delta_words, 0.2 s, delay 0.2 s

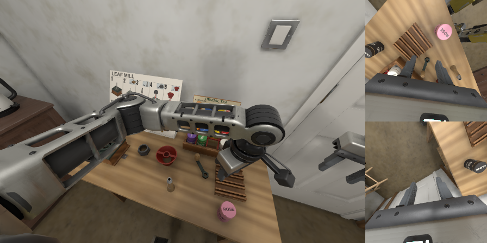R 440 342 154, 0 100 0, -80 0 60, 49. L 141 367 166, -2 100 3, -90 0 -43, 49. Base. Head 9 43. Camera 515, 0 68 73, 100 0 0

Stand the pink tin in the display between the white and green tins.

R right 0 L left 3 down 24 near 73 tipnear 2 cw 3 tipright 1 B500500500 E501500
